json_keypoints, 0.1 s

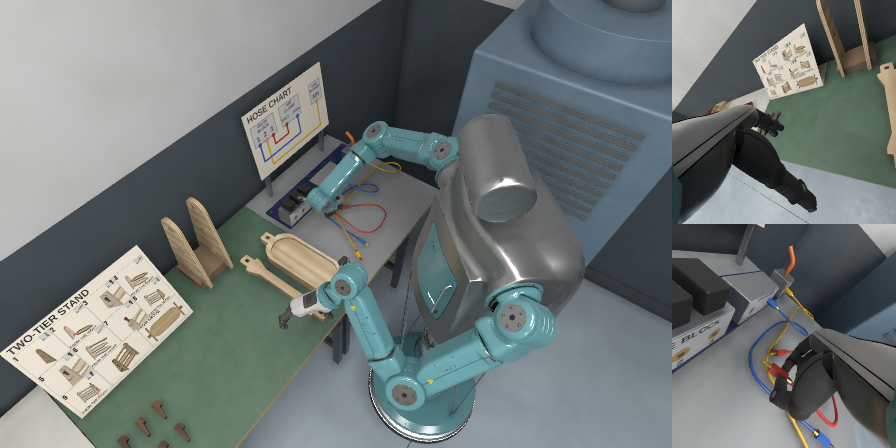R 330 -465 56, 3 -4 -100, -70 -71 1, 2, tips 18 35 106, 18 58 108, 7 45 62. L 469 63 286, 0 0 -100, -100 0 0, 96, tips 15 12 123, 21 -106 124, 4 -106 125. Base. Camera 459 560 1315, -8 -61 -79, -99 14 0
{"right": {"points": [326.8, -459.8, 175.4, 338.0, -457.1, 55.4, 322.4, -472.8, 55.6], "thumb": [17.9, 34.6, 105.9], "index": [18.3, 58.0, 108.2], "middle": [6.6, 45.3, 62.4]}, "left": {"points": [469.4, 62.6, 405.6, 411.3, 62.5, 285.7, 527.3, 62.5, 285.6], "thumb": [15.2, 12.0, 123.1], "index": [21.2, -105.6, 124.2], "middle": [4.1, -106.2, 125.3]}, "base": [0.0, 0.0, 0.000]}

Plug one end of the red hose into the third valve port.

{"right": {"points": [326.3, -460.3, 175.3, 336.9, -458.2, 55.4, 322.8, -472.3, 55.6], "thumb": [19.9, 54.1, 93.4], "index": [23.2, 37.5, 93.0], "middle": [6.6, 44.9, 62.8]}, "left": {"points": [468.8, 62.0, 405.8, 410.8, 62.0, 285.8, 526.8, 62.0, 285.8]}, "base": [-1.6, -1.6, 0.000]}
